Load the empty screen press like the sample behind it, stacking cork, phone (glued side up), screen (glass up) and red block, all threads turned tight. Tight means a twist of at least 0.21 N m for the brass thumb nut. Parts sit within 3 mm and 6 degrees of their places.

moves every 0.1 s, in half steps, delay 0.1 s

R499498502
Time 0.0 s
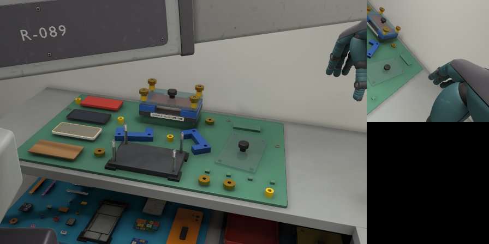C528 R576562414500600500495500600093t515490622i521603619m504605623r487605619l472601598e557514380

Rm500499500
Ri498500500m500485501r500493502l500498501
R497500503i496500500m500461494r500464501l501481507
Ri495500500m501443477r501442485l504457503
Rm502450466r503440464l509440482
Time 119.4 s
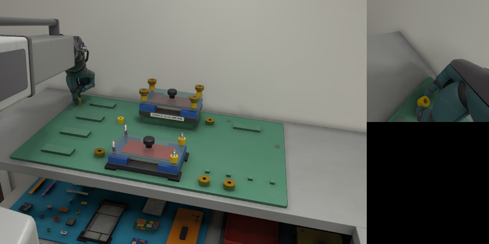C528 R417629521500600500496500600005t515530622i515565623m506536587r492531579l482532570e423572470

Rt500505500i501495499
Rt500501499i500499500
Rt501506497i501496499m500499498r500500498l501500499
Rt501508497i501493499m500498496r500499496l501499496
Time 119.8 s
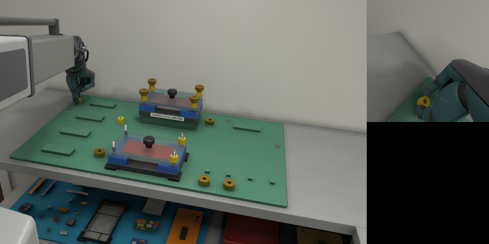C528 R417629521500600500496500600001t515533622i516562622m506536587r492531578l482532570e423572470

Rt501507498m500498496l502499496
Rm500498496r500499496l502499496
Rm500498496r500499496l501499496
Rm500499496r500499496l501499496
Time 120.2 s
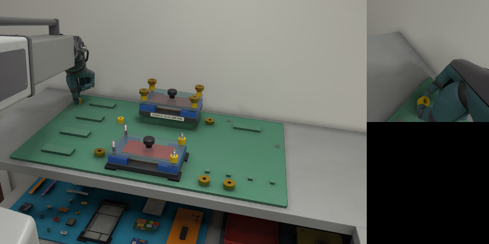C528 R417629521500600500496500600000t515534622i516561622m506534582r492530574l483531565e423572470

R503494500m501499496r500499496
R503488500m501499496r500499496l501500498
R502480501
R500476500m500500497r500499496l500501499
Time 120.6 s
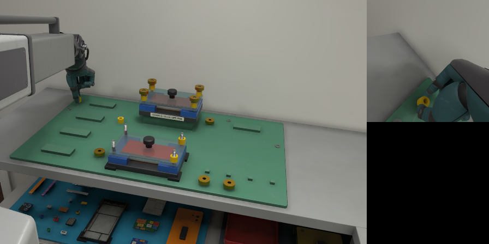C528 R417627521500600500496500600000t515534622i516561622m507532577r492529570l484530561e424571469

R500480500
R500488500
R502494501m500500498r500500498l500501499
hold
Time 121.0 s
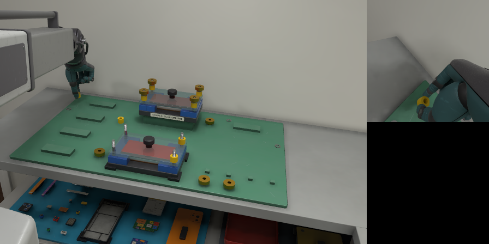C528 R417623521500600500496500600000t515534622i516561622m507532575r492528568l483531560e424568469

hold
Rr500501498
R504498495
R518492476500498500500
R538484453500496500500
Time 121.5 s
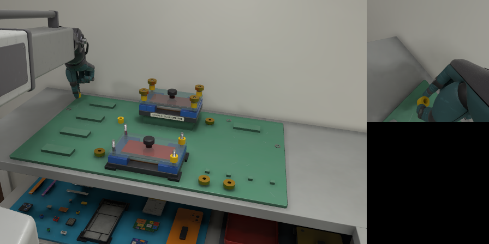C528 R417623520500600500496500600000t515534622i516561622m507532573r492529566l483531558e424567469

R558476426500494503500
R572474407499492502500
R580472398500492500500
R580472398500492500500
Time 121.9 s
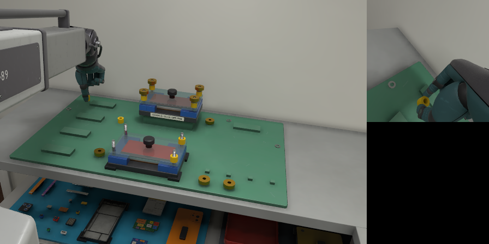C528 R430618504499600500491500600000t515534622i516561622m507532573r492529566l483531558e435563455

R582474396498492499500
R582474396497492500500
R582474396497492500500
R579474399498492499500
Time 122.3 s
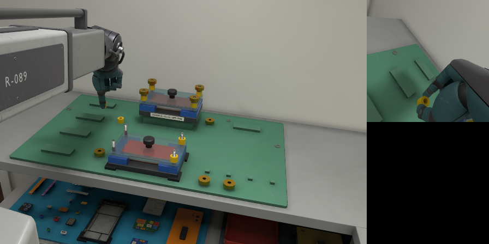C528 R447612482499600500485499599000t515533622i516561622m507532573r492529566l483531558e450558433

R573478410498492499500
R565482419499492502500
R552486434
R542492449497496500500
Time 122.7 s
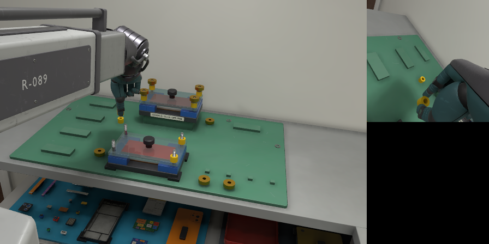C528 R462607463499600501480499598000t515533622i516561622m507532573r492529566l483531558e464553414

R529500467
R518506482498498499500
hold
hold
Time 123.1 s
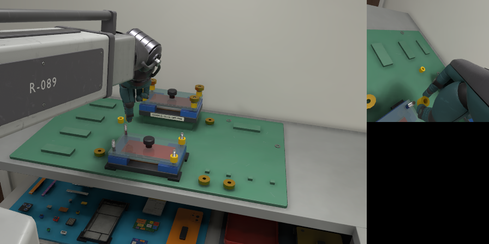C528 R467607456499600500478500598000t515533622i516561622m507532573r492529566l483531558e469552407

R500502500
hold
hold
R500500503
hold
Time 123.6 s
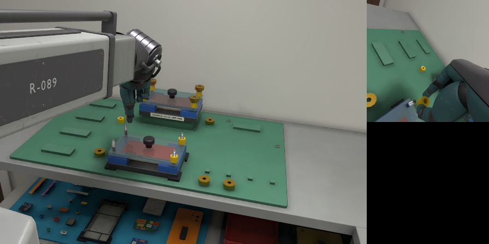C528 R467607456500600500478500598000t515533622i516561622m507532573r492529566l483531558e469553407

R499500504
hold
Rt502507498r499500498
hold
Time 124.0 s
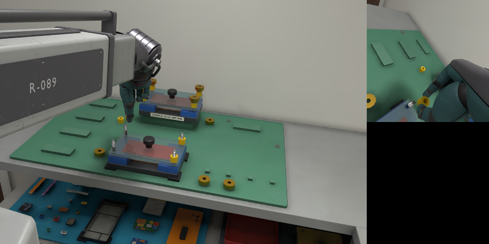C528 R467607456500600500478500598000t515533622i516561622m507532573r492529566l483531558e469553407

hold
R497502500
R493504499
R491506498
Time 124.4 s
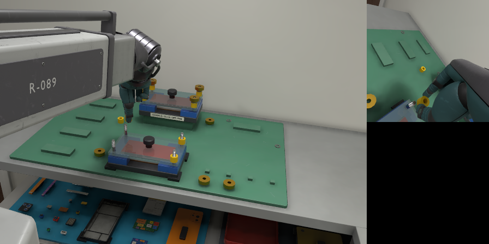C528 R467608456500600500478500598000t516533622i516561622m507532573r492529566l483531558e469553407

R491506498
R493506499
R496508499
R500508500
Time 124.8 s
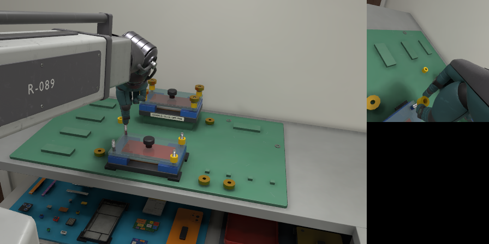C528 R465609456500600500478500598000t516533622i516561622m507532573r492529566l483531558e467553406

R502508501
R500510503
R499510502
R499510502
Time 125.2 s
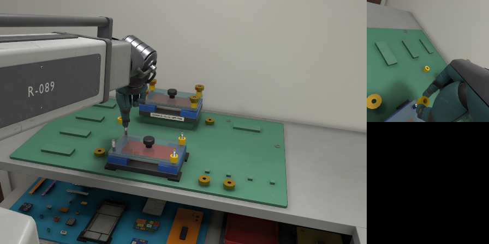C528 R465611456500600500478500598000t516533622i516561622m507532573r492529566l483531558e467555406

R502512501
R502512501
R500512500
R500512500
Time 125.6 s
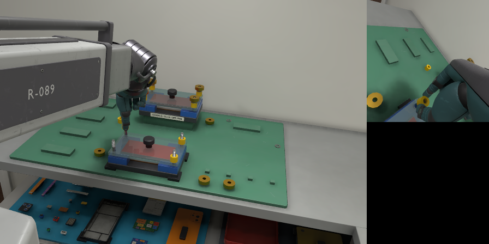C528 R465613456500600500478500598000t516533622i516561622m507532573r492529566l483531558e467557406

R500512503
R500510503
R502510501
R500512500
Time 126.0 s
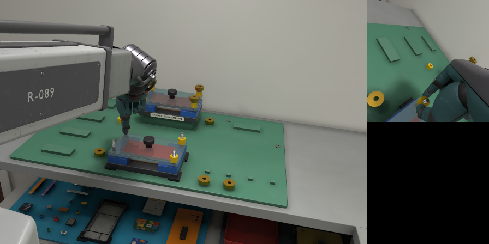C528 R465615456500600500478500598000t516533622i516561622m507532573r492529566l483531558e467559407

R500512500
R499510502
hold
hold
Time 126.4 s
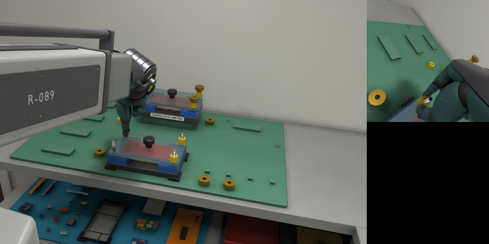C528 R465617456500600500478500598000t516533622i516561622m507532573r492529566l483531558e467561407

hold
Rt500503499i500497499r500500499
R502504501t500499500i500499500r500500499
R502502501i500501500r499500500
Rr499500500
Rt500499500i500501500r500500499
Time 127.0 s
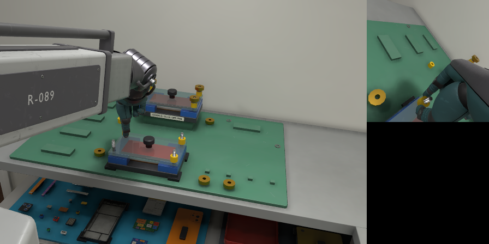C528 R465618456500600500478500598000t516532622i516562622m507532573r492529566l483531558e467561407

Ri500502500r500500499
R500498500t500495500i499506501m500500501r501500500l500500501
R500492500t500492500i499509501m500501507r500501506l499501504
R500482503t499491500i499509501m499502509r500501507l500500507
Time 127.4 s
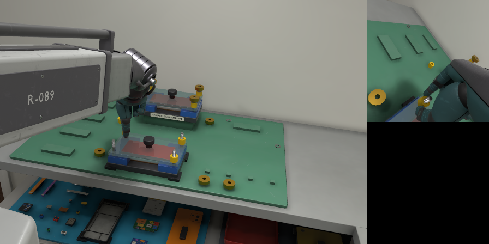C528 R465617455500600500478500598005t516529622i516566623m507532574r492529567l482531559e467561406

R499472504500502500500m499502506l500500505
R498458511500508500500m500501503r499502506l500500508
R495448525500520500500t500499500m500501503r500501503l500500505
R489454549500542500500m500501503r500501503l500501504
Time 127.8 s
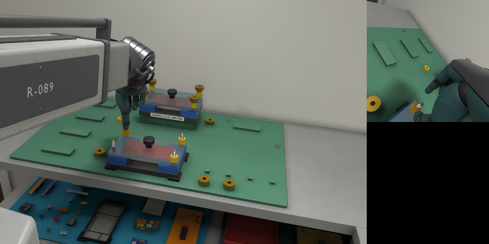C528 R464610457500600500482500598017t515522622i515573623m507534582r491531575l482531567e467556407

R483466572500562500500m500501503r500500502l500501502
R479482585500572500500m500501503l500501502
R477494588501576498500
R478506587501574498500m500501502
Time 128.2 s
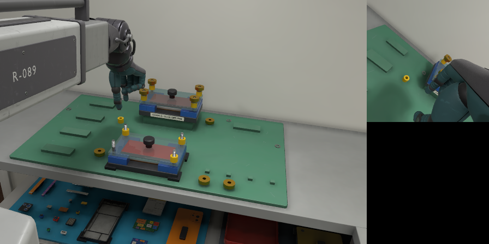C528 R461604472499600499527501596018t515521622i515573623m507535586r491531578l482532570e455550418

R481516584501570498500
R484538571501560498500
R487556555500548497500
R490560536500530497500
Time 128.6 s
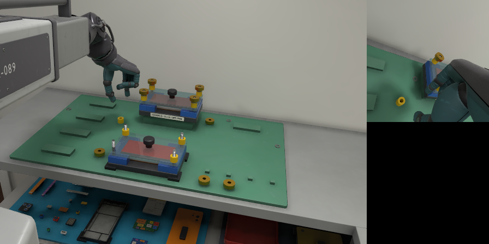C528 R457609487499600500568500574018t515521622i515573623m507536587r491531578l482532570e441553438

R495554522500518500500
R499540510
R502528504500504500500
hold
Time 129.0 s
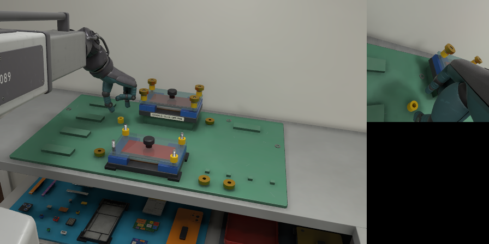C528 R456619491500600500576500565018t515521622i515573623m507536587r491531578l482532570e437563446

R500504500
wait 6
R501500498
hold
hold
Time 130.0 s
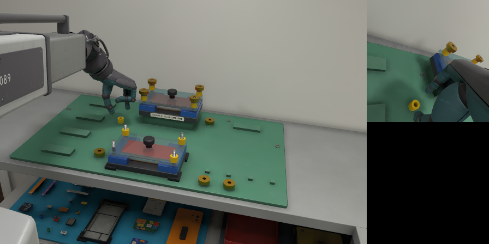C528 R456620491500600500577500564018t515521622i515573623m507536587r491531578l482532570e437564446

hold
R502522504t500504500i501491499
R502540507t500505500i501490499
R502542504t500505500
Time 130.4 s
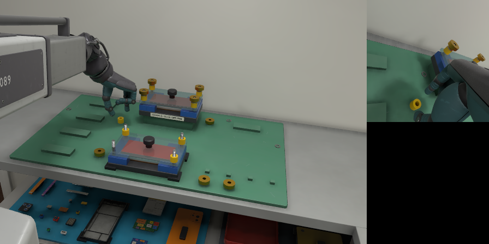C528 R456623491500600500577500564014t515523622i515568623m507536587r491531578l482532570e437566447

R500530503t500505500i500498500
R502518501t500504500
Rt500505500
Rt500505500i500497500
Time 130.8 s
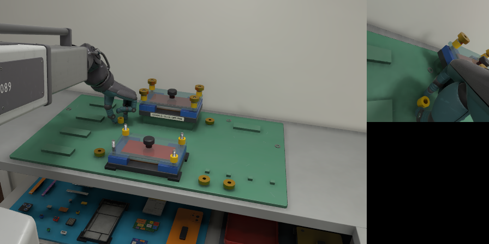C528 R456629492500600500577500564006t515529622i516564623m507536587r491531578l482532570e437572447

Rt500505500i501495499
Rt500505500
Rt500501499i500499500
Rt500506497i500496499m500499498r500500498l501500499
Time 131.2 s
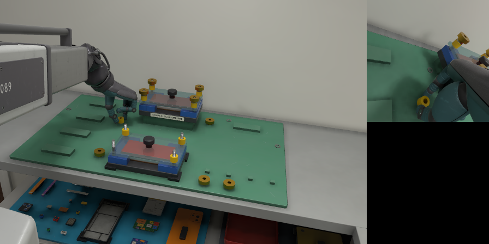C528 R456629492500600500577500564001t515533623i516562622m507536587r491531578l482532570e437572447

Rt501507497i501493499m500498496r500499496l501499496
Rm500498496r500499496l502499496
Ri501493498m500498496r500499496l501499496
Rt501507498i501492498m500498496r500499496l501499496
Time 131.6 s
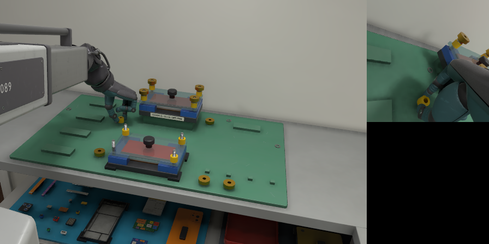C528 R456629492500600500577500564000t515534621i516561622m507534583r492530575l483531566e437572447

Rm500498496r500499496l501499496
R500494500m500499496r500499496l501500496
R500488500m500499496r500499496
R500480500m500499496r500499496l500500498
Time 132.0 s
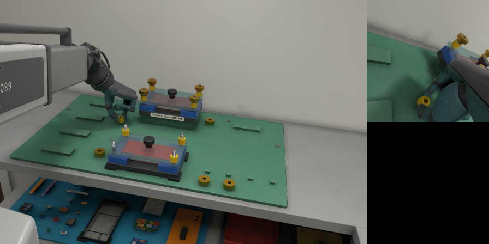C528 R456628492500600500577500564000t515534622i516561622m507532578r492529571l484531561e437571447

R502476501
R502480501m500500497r500500497l500500499
R502488501
hold
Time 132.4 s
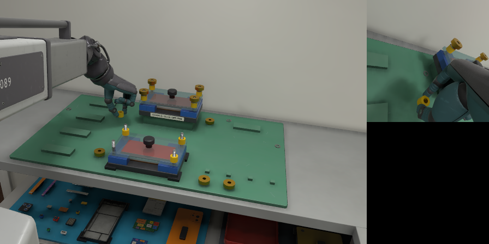C528 R456624492500600500577500564000t515534622i516561622m507532574r492528568l483531559e437568447

R500498500
hold
Rm500501499r500501498
R501498498
R503484479500504500500
R505468454500512500500
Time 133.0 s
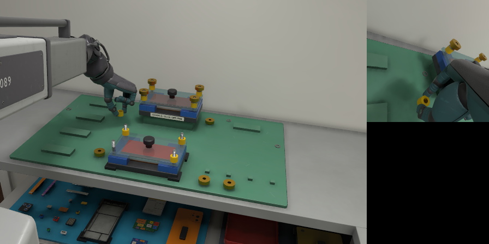C528 R456623491500600500577500564000t515534622i516561622m507533573r492529567l483531559e437567447

R509452426500518500500
R510444406500522500500
R510444393500524500500
R509448389500526500500
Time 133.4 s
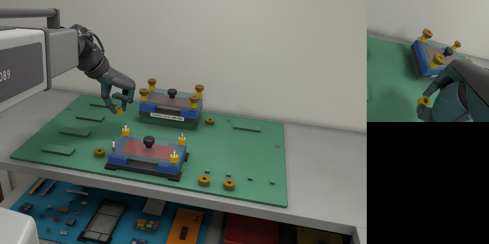C528 R458612475500600501585500553000t515534622i516561622m507533573r492529566l483531558e436559434

R510464384498528499500
R511478386497528500500
R511492396497526500500
R509500407497522500500
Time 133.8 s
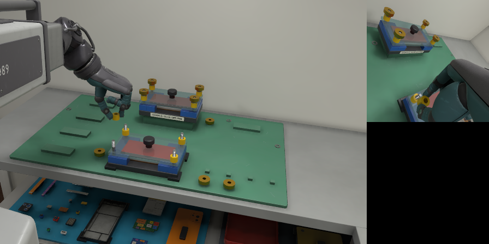C528 R460605450500600501594500535000t515534622i516561622m507533573r492529566l483531558e435551414

R507506424497518500500
R507508443500514500500
R504512464500510500500
R501512480497506500500
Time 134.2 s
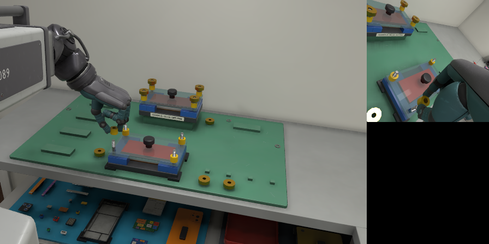C528 R461606435500600501597500524000t515534622i516561622m507533573r492529566l483531558e435551401

R501508493
hold
hold
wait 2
R500502503
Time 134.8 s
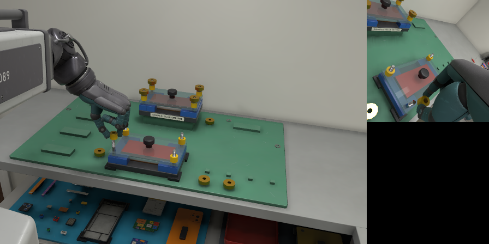C528 R461608433500600500598500522000t515534622i516561622m507533573r492529566l483531558e435552399

R499504504
R498506509
R498506511
R498506511
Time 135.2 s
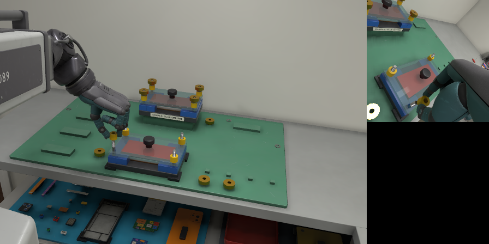C528 R461608434500600500598500522000t515534622i516561622m507533573r492529566l483531558e434553400

R499508507
R500508503
R502508501
R502508501
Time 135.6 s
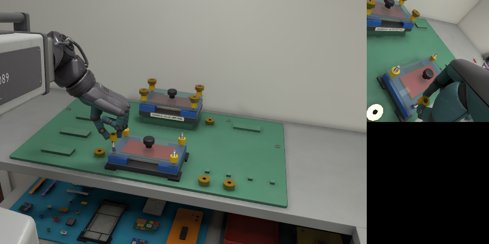C528 R461610435500600500598500522000t515534622i516561622m507533573r492529566l483531558e434554401

R502510501
R500512503
R500512503
R500512500
